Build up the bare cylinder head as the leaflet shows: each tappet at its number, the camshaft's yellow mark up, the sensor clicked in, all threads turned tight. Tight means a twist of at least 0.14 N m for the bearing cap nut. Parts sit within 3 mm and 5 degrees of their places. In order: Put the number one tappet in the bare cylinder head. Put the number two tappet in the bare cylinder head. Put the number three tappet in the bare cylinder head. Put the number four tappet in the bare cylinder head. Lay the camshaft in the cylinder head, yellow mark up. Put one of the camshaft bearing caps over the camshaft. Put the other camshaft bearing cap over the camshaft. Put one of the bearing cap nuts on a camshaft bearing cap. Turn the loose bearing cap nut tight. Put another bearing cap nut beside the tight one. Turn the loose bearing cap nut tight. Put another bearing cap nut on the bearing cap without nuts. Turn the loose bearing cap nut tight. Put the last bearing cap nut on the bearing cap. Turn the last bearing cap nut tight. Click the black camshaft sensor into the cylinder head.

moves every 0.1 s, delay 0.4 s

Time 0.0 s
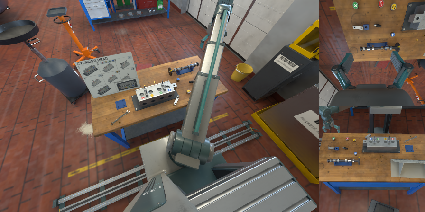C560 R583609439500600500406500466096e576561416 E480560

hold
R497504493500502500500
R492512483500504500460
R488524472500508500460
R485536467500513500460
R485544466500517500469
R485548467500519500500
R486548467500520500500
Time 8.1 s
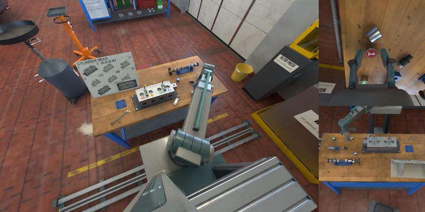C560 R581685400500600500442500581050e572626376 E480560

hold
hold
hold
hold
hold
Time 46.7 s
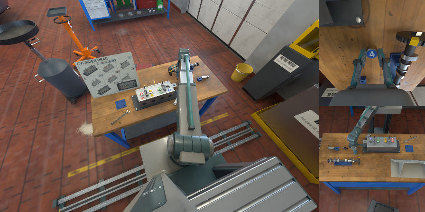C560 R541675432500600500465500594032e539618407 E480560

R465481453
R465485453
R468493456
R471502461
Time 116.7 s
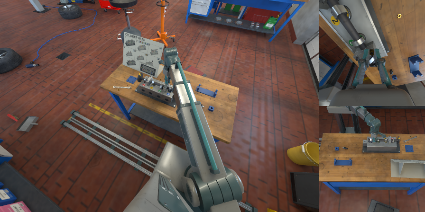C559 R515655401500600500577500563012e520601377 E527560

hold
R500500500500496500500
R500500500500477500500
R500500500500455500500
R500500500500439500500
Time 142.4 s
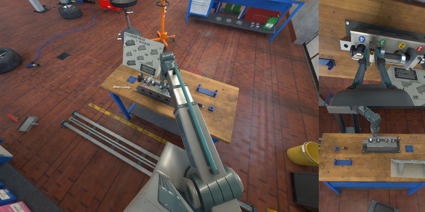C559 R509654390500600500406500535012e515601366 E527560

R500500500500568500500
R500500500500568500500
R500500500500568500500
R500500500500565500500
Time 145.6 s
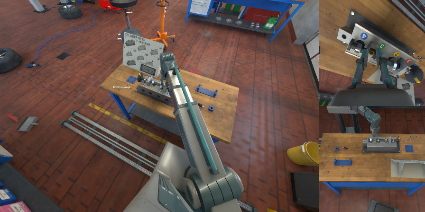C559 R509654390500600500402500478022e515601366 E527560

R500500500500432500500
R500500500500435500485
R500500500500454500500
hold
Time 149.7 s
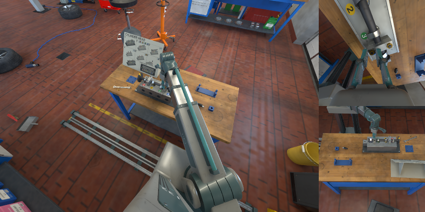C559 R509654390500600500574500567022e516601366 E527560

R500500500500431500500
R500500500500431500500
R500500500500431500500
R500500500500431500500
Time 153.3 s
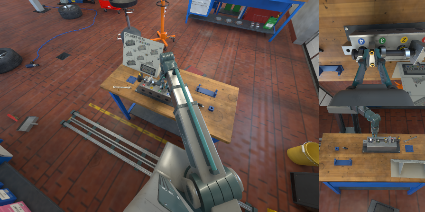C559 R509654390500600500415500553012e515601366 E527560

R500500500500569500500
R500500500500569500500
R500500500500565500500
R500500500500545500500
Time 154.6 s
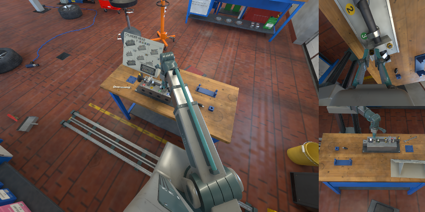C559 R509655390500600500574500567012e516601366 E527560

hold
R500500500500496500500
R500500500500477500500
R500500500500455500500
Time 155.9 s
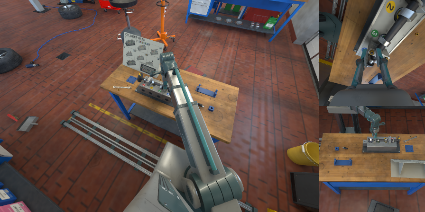C559 R509655390500600500478500598022e515601366 E527560

R500500500500431500500
R500500500500431500500
R500500500500431500500
R500500500500431500500
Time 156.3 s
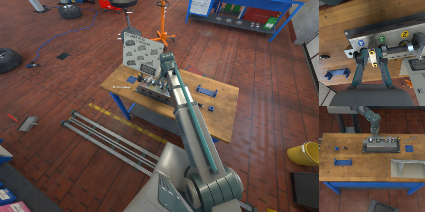C559 R509655390500600500413500549022e515601366 E527560

R500500500500431500500
R500500500500431500500
R500500500500431500500
R500500500500431500500
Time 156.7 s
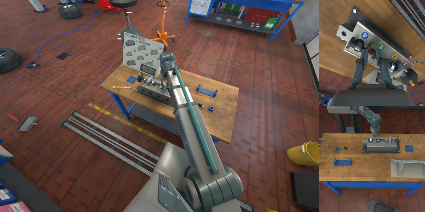C559 R509655390500600500405500468022e515601366 E527560

R500500500500435500485
R500500500500454500500
hold
R500500500500495500500
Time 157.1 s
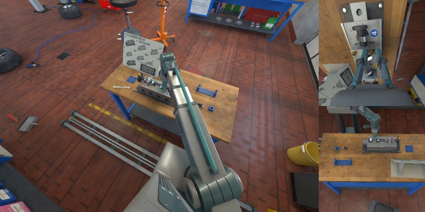C559 R509655390500600500460500408022e516601366 E527560

R500500500500506500500
R500500500500526500500
R500500500500546500500
R500500500500561500500
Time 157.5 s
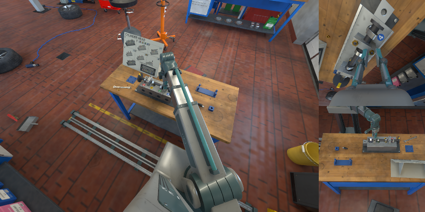C559 R509655390500600500519500402016e516601366 E527560

R500500500500566500500
R500500500500567500500
R500500500500567500500
R500500500500568500500
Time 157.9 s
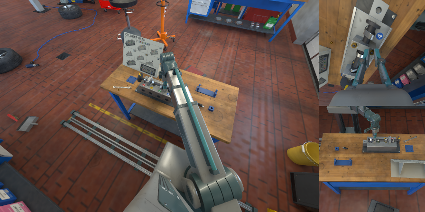C559 R509655390500600500494500400013e516601366 E527560

R500500500500568500500
R500500500500568500500
R500500500500567500500
R500500500500567500500
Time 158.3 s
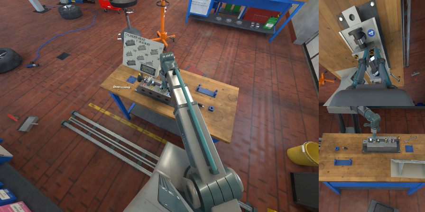C559 R509655390500600500424500435012e516601366 E527560

R500500500500567500500
R500500500500568500500
R500500500500568500500
R500500500500568500500
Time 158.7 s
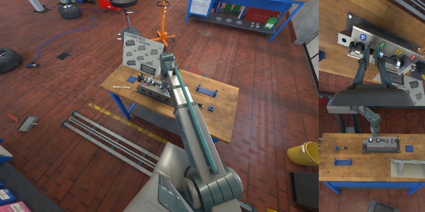C559 R509655390500600500401500512012e515602366 E527560

R500500500500567500500
R500500500500567500500
R500500500500567500500
R500500500500563500500
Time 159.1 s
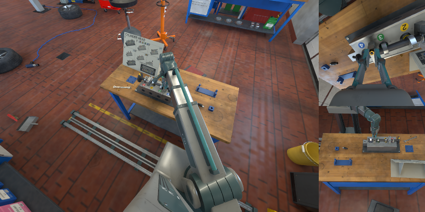C559 R509655390500600500441500580012e515602366 E527560

R500500500500557500500
R500500500501545500500
R500500500501533500500
R500500500500519500500
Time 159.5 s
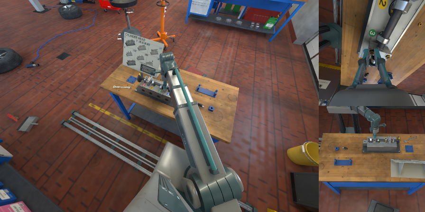C559 R509655390500600500518500598012e515602366 E527560

R500500500500509500500
hold
hold
hold
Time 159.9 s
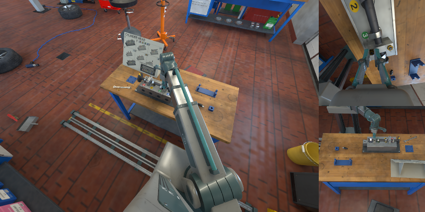C559 R509655390500600500569500572013e515602366 E527560

R500500500500501500513
hold
hold
hold
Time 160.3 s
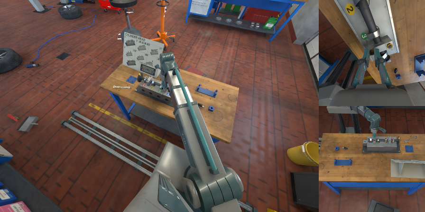C559 R509655390500600500574500567013e515602366 E527560

hold
hold
R500491500500495500500
R500474500500486500500
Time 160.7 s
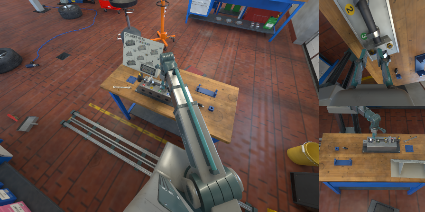C559 R509655390500600500575500566026e515602366 E527560

R499465508500472500500
R497470521500457500500
R496487533500447500500
R494505541500442500500
R494518544500440500500
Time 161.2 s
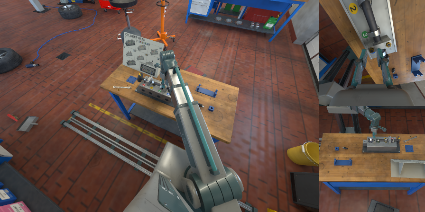C559 R509650390500600500568500573026e515599366 E527560

R494524545500439500500
R494525545500439500500
R494525544500440500500
R494525544500440500500
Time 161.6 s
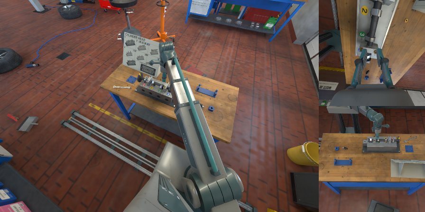C559 R508646401500600500512500599026e514593375 E527560

R494525544500440500500
R494525545501440500500
R494525545501440500500
R494526543501440500500
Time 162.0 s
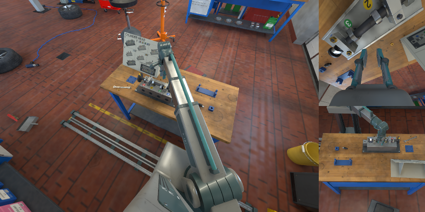C559 R505655417500600500442500581026e512600391 E527560

R494529541500439500500
R495533534500447500500
R497539524500460500500
R498533514500475500500
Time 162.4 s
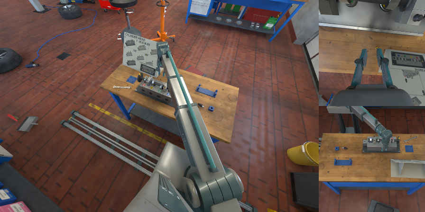C559 R503664433500600500402500522026e509608407 E527560

R499521506
hold
hold
hold
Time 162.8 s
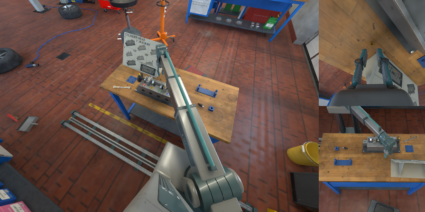C559 R502676444500600500407500463026e507617419 E527560

R501513498501497500500
R501526496500494500500
R501531496500494500500
R500526498
R500517499
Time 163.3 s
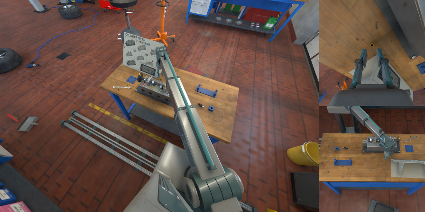C559 R502679445500600500410500457026e507622421 E527560

hold
R500503500
hold
R500501500500500500481
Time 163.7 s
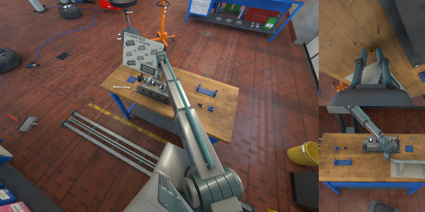C559 R502688444500600500412500452026e507630420 E527560

hold
hold
hold
hold
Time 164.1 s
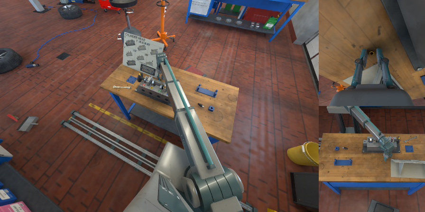C559 R502690444500600500412500452026e507632419 E527560

hold
hold
hold
R500482500500494500500
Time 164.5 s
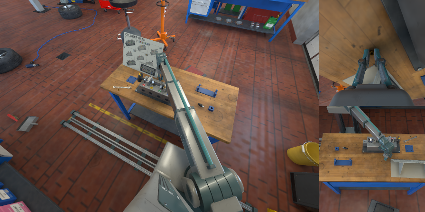C559 R502690444500600500412500452013e507632420 E527560

R500465500500486500500
R498450497500471500500
R495448493500458500500
R491450488500449500500
R487453484500445500500
R482457478500444500500
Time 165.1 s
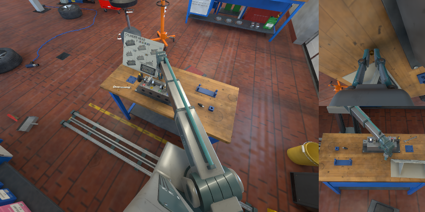C559 R502685444500600500416500446013e507628419 E527560

R478461473500444500500
R474467468500444500500
R473471465499445500500
R472477464499448500500
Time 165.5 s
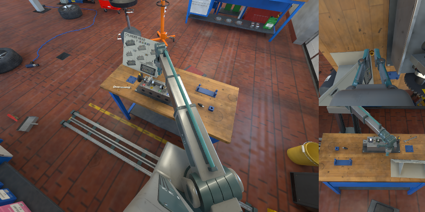C559 R499668440500600500457500410013e505612416 E527560

R473482465500454500500
R477491470500469500500
R482499477
hold
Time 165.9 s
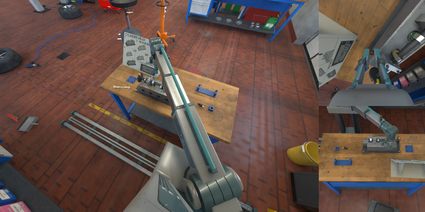C559 R491655430500600500524500403013e498601406 E527560

R495502495
hold
hold
R500500500
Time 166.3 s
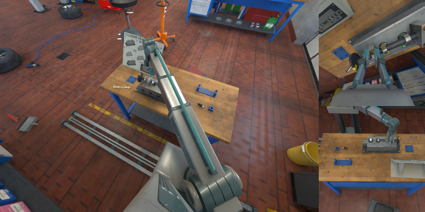C559 R482651419500600500562500421013e491597396 E527560

R500501500500499500500
R501502500
R501503500
R501504500
R500505500
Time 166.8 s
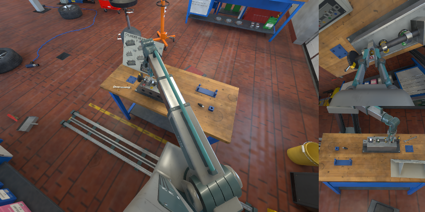C559 R481651418500600500562500422013e490598394 E527560

R500506500
R500505500
R500504500
hold
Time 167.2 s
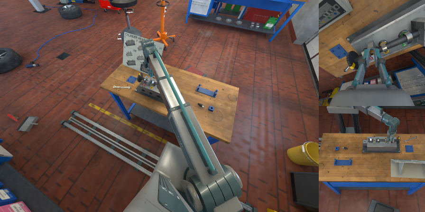C559 R481652418500600500563500422013e490599394 E527560

hold
R500501500499523500500
R500500500500546500500
R500500500500563500500
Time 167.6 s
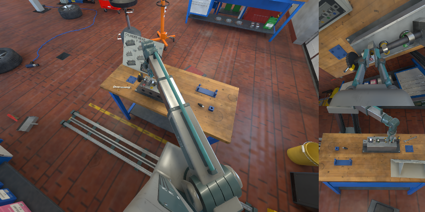C559 R481654418500600500563500422013e490600394 E527560

R500500500500567500500
R500500500500568500500
R500500500500568500500
R500500500500568500500
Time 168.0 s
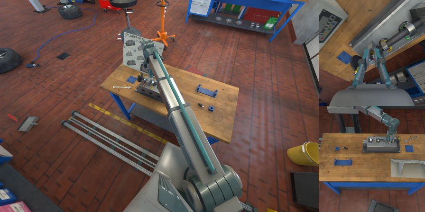C559 R481654418500600500534500406013e490600395 E527560

R500500500500568500500
R500500500500568500500
R500500501500568500500
R500500501500569500500
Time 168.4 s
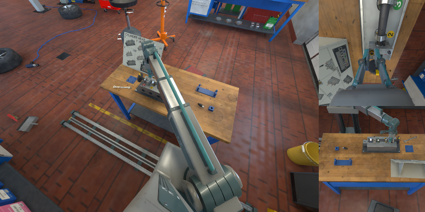C559 R481654418500600500455500411013e490600394 E527560

R500500501500569500500
R501500501500568500500
R501500501500568500500
R501500501500568500500
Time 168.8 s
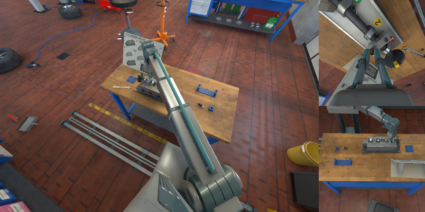C559 R481654418500600500404500473013e490600394 E527560

R501500501500568500500
R501500501500568499500
R501500500500568499500
R501500500501569499500
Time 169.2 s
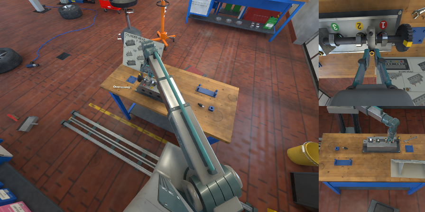C559 R481654418500600500415500553013e490600395 E527560

R501500500501569500500
R501500500500568500500
R501500500500564500500
R501500500500545500500
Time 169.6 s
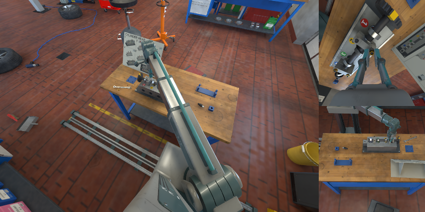C559 R481654418500600499481500598013e490600395 E527560

R501500500500524500500
hold
hold
hold
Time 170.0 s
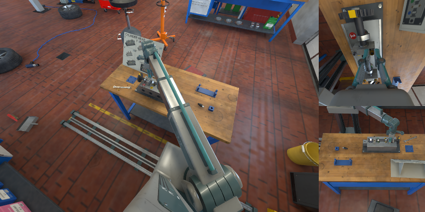C559 R481654418500600500558500582013e490600394 E527560

R501500500500499499510
R501500500500499499509
hold
hold
hold
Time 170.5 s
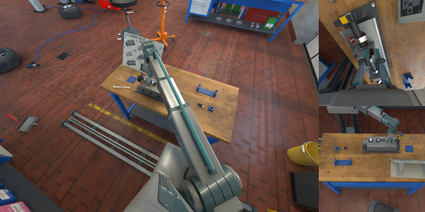C559 R481654418500600500568500574013e490600394 E527560

hold
R500500500500496500500
R500500500500477500500
R500500500500455500500
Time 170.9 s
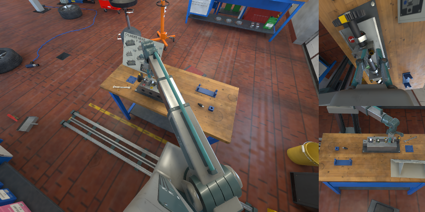C559 R481654418500600500567500574022e490600394 E527560

R500500500500439500500
R500500500500433500500
R500500500499431500500
R500500500499431500500
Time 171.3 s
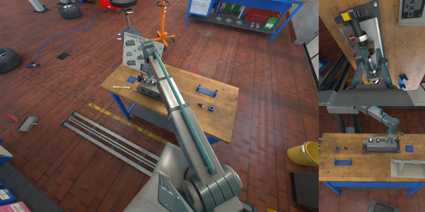C559 R481654418500600500555500583022e490600394 E527560

R500500500500431500500
R500500500500431500500
R500500500500431500500
R500500500500431500500
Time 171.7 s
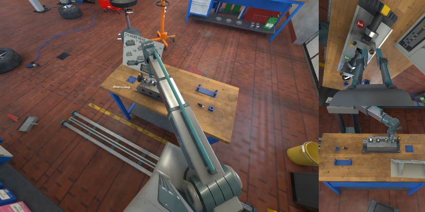C559 R481654418500600500478500598022e490600394 E527560

R500500500500431500500
R500500500500431500500
R500500500500431500500
R500500500500431500500
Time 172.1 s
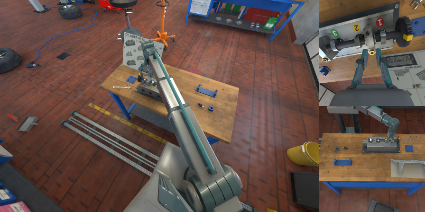C559 R481654418500600500413500549022e490600394 E527560

R500500500500431500500
R500500500500431500500
R500500500500431500500
R500500500500431500500
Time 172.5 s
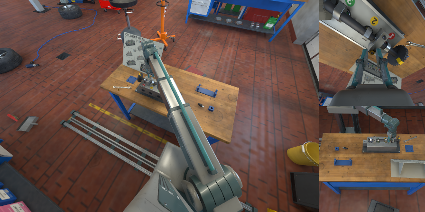C559 R481654418500600500405500468022e490600394 E527560

R500500500500431499500
R500500500500435499485
R500500500500455500500
R500500500500477500500
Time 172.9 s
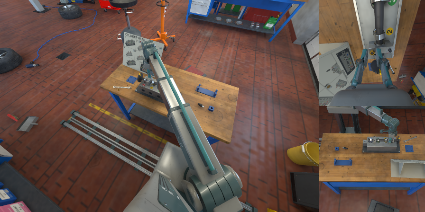C559 R481654418500600500460500408022e490600394 E527560

R500500500500495500500
R500500500500506500500
R500500500500526500500
R500500500500547500500
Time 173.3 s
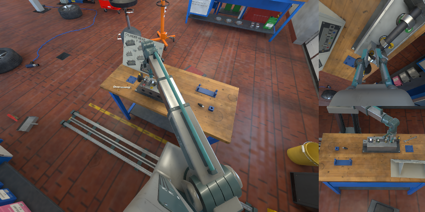C559 R481654418500600500527500404015e490600395 E527560

R500500500500562500500
R500500500500567500500
R500500500500568500500
R500500500500568500500
